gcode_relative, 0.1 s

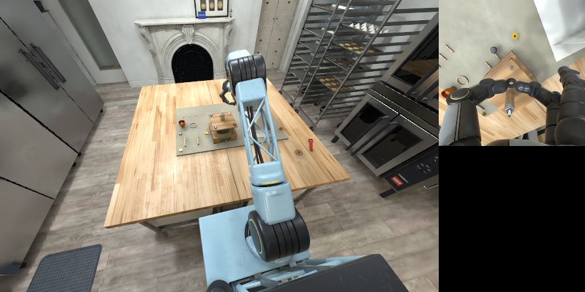R 912 -95 1151, -1 1 -100, -70 -72 0, 13, tips 0 -20 158, 30 100 174, 0 16 160, -30 101 174. Base. Camera 16 186 1792, 62 -14 -77, -22 -98 0

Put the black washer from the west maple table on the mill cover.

G91 G1 X0.4 Y-0.7 Z-10.1 A0.0 B0.0 C0.0 S0.0
